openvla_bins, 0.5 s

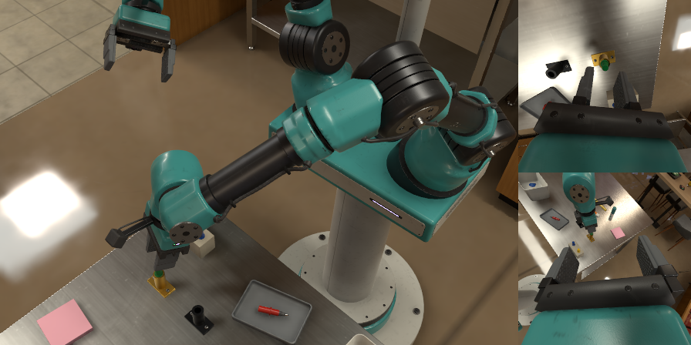R -215 -190 1090, 1 95 -31, -89 -14 -44, 94. L -179 149 1111, -25 71 65, -43 -69 59, 34. Camera 1043, 1 -66 -75

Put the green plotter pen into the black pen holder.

128 128 128 128 128 128 255 129 149 155 126 128 128 70
